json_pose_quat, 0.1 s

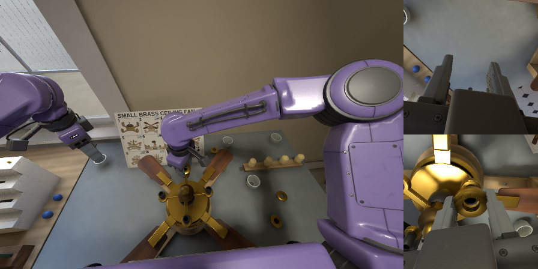R 371 36 220, 0 0 -100, 87 -49 0, 42. L 411 329 310, 0 0 -100, -70 -71 0, 49. Base. Camera 129 -6 672, 66 -6 -75, -9 -100 0
{"right": {"position": [0.371, 0.036, 0.220], "rotation": [0.000, -0.862, -0.507, 0.001], "gripper": 0.042}, "left": {"position": [0.411, 0.329, 0.310], "rotation": [0.002, -0.926, 0.378, 0.000], "gripper": 0.049}, "base": [0.000, 0.000, 0.000]}

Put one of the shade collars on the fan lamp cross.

{"right": {"position": [0.372, 0.036, 0.203], "rotation": [0.000, -0.862, -0.507, 0.000], "gripper": 0.032}}
